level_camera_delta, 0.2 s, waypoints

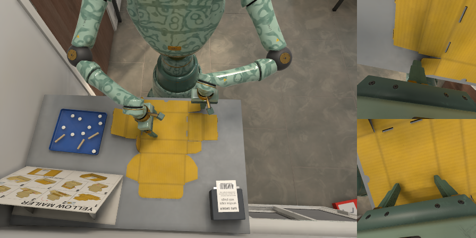R -112 1012 378, 31 95 -1, -4 0 -100, 88. L 104 994 464, 1 100 1, -100 1 4, 0. Base. Camera 1029, -1 93 37, 100 1 0

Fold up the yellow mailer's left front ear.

R500513500500501500499 L494490498500501502501 B500500500
